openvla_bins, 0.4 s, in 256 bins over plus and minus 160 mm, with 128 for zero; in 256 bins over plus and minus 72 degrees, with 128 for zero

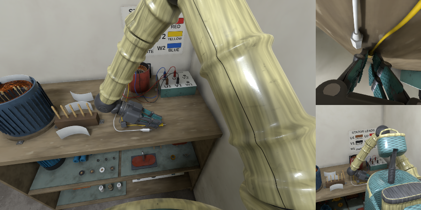R -8 74 676, 86 37 34, 0 -68 74, 14. Camera 548, 0 -73 -68

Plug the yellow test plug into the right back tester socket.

129 119 125 128 129 129 0
